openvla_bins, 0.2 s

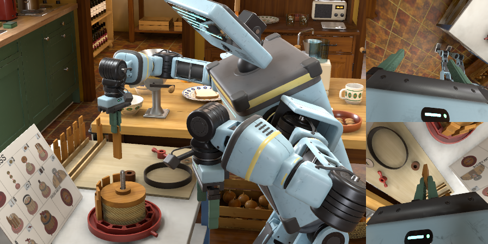R -226 22 1890, 0 93 36, -61 28 -74, 7. L 54 192 1244, 1 93 37, -17 -36 92, 110. Base. Camera 944, 0 -93 -37

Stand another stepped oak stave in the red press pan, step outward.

145 134 88 128 94 115 0 128 128 128 128 128 128 255 128 128 128
